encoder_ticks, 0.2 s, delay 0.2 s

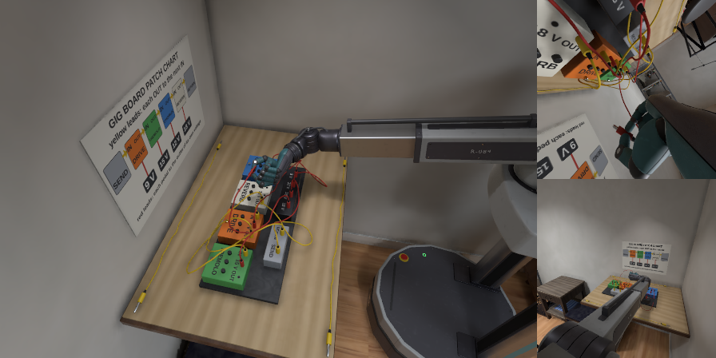R joints -3 77 191 -87 59 -34, 839 219 238, 87 46 17, -38 86 -34, 0, tips 19 37 104, 19 57 104, 7 32 70, -8 28 64, -17 31 56. Torso joints 695. Base. Camera 548 820 902, 25 -64 -72, -94 -35 -1
2013,2926,191,1060,2718,1658,0,19,37,104,19,57,104,7,32,70,-8,28,64,-17,31,56,695,0,0,2048

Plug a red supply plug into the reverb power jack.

2042,2932,217,994,2829,1760,0,20,45,98,20,52,101,7,32,70,-8,29,63,-16,31,58,695,0,0,2048
